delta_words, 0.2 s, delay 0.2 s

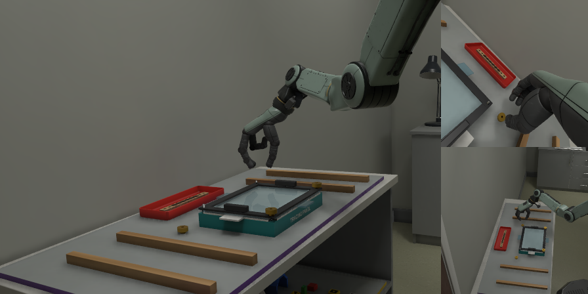R 100 261 1413, 0 100 0, -94 0 34, 33, tips 19 30 148, 31 82 149, 8 82 150, -13 48 80. Base. Camera 370, -1 15 99, 100 6 0

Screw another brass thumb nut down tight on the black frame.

R right 2 down 2 away 6 tipaway 0 open 1t500500500r500500500 B500500498
